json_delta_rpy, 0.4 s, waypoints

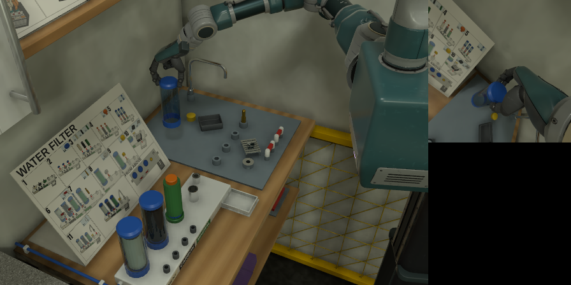R 568 -426 239, 1 0 -100, 99 -17 1, 49, tips 15 15 125, 23 80 125, 6 79 125, -10 42 56, -22 41 51. Base. Camera 282 708 962, 10 -76 -64, -99 -12 -2

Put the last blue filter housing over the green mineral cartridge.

{"arm": {"position": {"x": -27.6, "y": 138.3, "z": 50.4}, "rotation": {"roll": 0.0, "pitch": 0.3, "yaw": 18.1}, "grip": 0.36, "thumb": {"thumb_x": 3.7, "thumb_y": 41.2, "thumb_z": -14.1}, "index": {"index_x": -1.9, "index_y": -22.4, "index_z": -4.8}, "middle": {"middle_x": 0.4, "middle_y": -23.1, "middle_z": -6.9}, "ring": {"ring_x": 0.0, "ring_y": 0.4, "ring_z": -0.5}, "little": {"little_x": 0.4, "little_y": 0.0, "little_z": -0.1}}}
